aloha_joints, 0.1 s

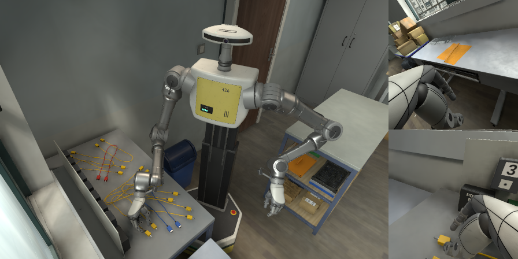R joints 4 15 -25 94 8 -45 55, 590 -164 45, 13 48 -87, 96 -26 0, 14, tips 15 29 134, 17 72 135, 7 47 80, -11 44 71. L joints -31 61 -36 131 -21 -57 102, 302 373 119, 9 -15 -98, -87 -50 0, 17, tips 15 -27 134, 16 -74 136, 7 -47 80, -11 -43 72. Torso joints 916. Base. Camera 1110 258 1146, -75 -28 -61, -38 92 4
[-0.545, 1.063, -0.626, 2.292, -0.360, -0.996, 1.787, 0.16, 0.015, -0.027, 0.134, 0.016, -0.074, 0.136, 0.007, -0.047, 0.080, -0.011, -0.043, 0.072, 0.066, 0.268, -0.434, 1.635, 0.132, -0.782, 0.959, 0.13, 0.015, 0.029, 0.134, 0.017, 0.072, 0.135, 0.007, 0.047, 0.080, -0.011, 0.044, 0.071, 0.916, 0.000, 0.000, 0.000]

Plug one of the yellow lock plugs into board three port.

[-0.545, 1.064, -0.626, 2.293, -0.360, -0.996, 1.787, 0.16, 0.015, -0.027, 0.134, 0.017, -0.075, 0.136, 0.006, -0.047, 0.080, -0.011, -0.043, 0.071, 0.080, 0.229, -0.444, 1.546, 0.098, -0.721, 0.965, 0.15, 0.015, 0.028, 0.134, 0.016, 0.072, 0.135, 0.007, 0.047, 0.081, -0.011, 0.043, 0.071, 0.915, 0.000, 0.000, 0.000]
